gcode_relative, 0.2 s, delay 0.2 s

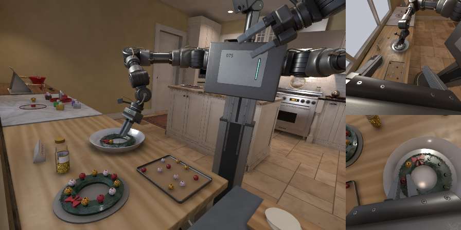R 502 -420 76, 46 -17 -87, -35 -94 -1, 17. L 465 63 477, -7 -83 -56, -95 23 -22, 110. Camera 1078 146 389, -85 -46 -25, -49 87 9

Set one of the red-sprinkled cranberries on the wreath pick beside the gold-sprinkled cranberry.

T1 G91 G1 X2.5 Y-0.8 Z-8.7 A0.0 B0.0 C0.0 S15.0
